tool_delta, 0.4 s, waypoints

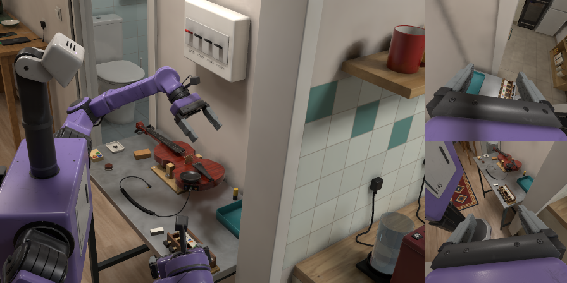R -44 755 817, -15 54 83, 95 -16 28, 94. L 11 717 1334, 61 55 -56, -70 5 -71, 94. Base. Camera 1123, 2 49 87, 100 -5 0

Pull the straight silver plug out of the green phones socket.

R501499500 L497500500502499498500 B500500500
